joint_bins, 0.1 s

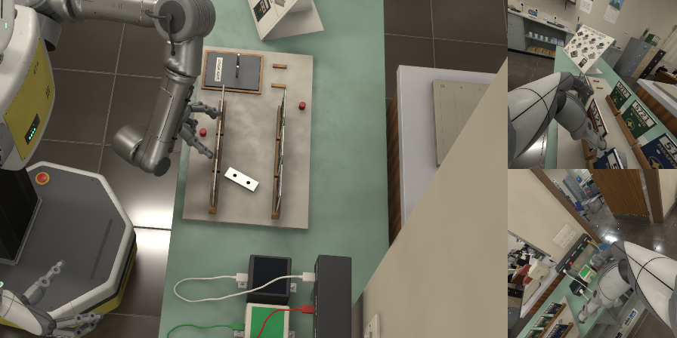R joints -8 60 65 125 -88 88 -92, 388 -430 373, 53 76 -37, 73 -64 -26, 104, tips 9 -10 133, 25 112 135, 7 113 135, -11 113 131. L joints 116 17 -117 112 -99 99 51, 521 103 141, 80 13 -58, 16 -99 0, 96, tips 9 5 134, 26 -107 135, 7 -107 136, -11 -43 72. Torso joints 704. Base. Camera 719 -833 1799, -4 46 -89, 97 22 7

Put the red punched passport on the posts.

128 128 128 128 128 128 128 255 128 128 128 128 128 128 128 128 128 128 128 128 126 127 126 125 126 127 127 237 128 128 128 128 128 128 128 128 128 128 128 128 128 128 128 128
